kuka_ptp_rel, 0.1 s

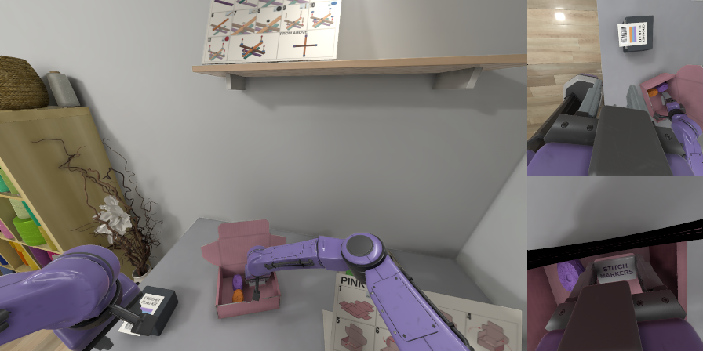R joints 90 24 58 78 -89 -59 88, 616 -141 823, 34 -5 -94, -14 -99 0, 69. L joints 153 49 47 132 -46 -90 143, 408 196 1112, 26 13 -96, 73 -67 11, 47. Torso joints 790. Base. Camera 138 -26 1539, 87 -26 -43, -29 -96 0

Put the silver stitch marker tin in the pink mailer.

R: PTP_REL {A1 0.06, A2 0.01, A3 -0.02, A4 0.11, A5 -0.04, A6 -0.04, A7 0.13}
R: GRIP(84.4)
L: PTP_REL {A1 0.09, A2 0.13, A3 -0.03, A4 0.10, A5 0.00, A6 -0.05, A7 0.01}
